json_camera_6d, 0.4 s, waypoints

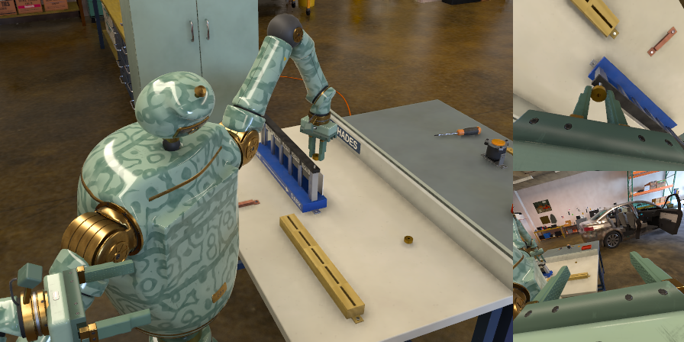R -184 180 776, 92 -15 36, 39 44 -81, 110. L 196 -52 1679, 0 86 51, -75 -33 57, 26. Base. Camera 1025, -2 -86 -51
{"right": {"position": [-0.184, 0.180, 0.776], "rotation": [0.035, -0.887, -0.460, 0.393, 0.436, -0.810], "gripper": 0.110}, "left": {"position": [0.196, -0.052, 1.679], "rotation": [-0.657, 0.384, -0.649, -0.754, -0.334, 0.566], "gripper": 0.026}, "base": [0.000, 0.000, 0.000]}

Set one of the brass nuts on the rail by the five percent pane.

{"right": {"position": [-0.184, 0.180, 0.775], "rotation": [0.034, -0.887, -0.460, 0.394, 0.435, -0.810], "gripper": 0.110}, "left": {"position": [0.189, -0.043, 1.689], "rotation": [-0.593, 0.410, -0.693, -0.805, -0.300, 0.512], "gripper": 0.000}, "base": [0.000, 0.000, 0.000]}
